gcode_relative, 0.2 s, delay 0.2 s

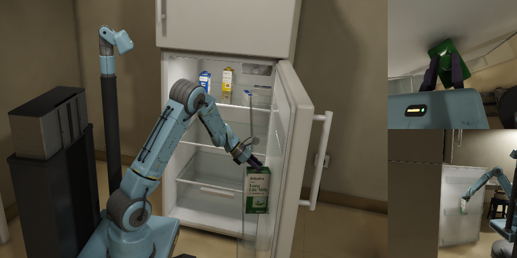R 463 376 707, 80 -13 -58, -16 -99 0, 26. Base. Camera 416 -913 1401, -15 91 -39, 98 18 3

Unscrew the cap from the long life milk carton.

G91 G1 X2.3 Y0.0 Z-0.3 A0.0 B0.0 C11.2 S0.0
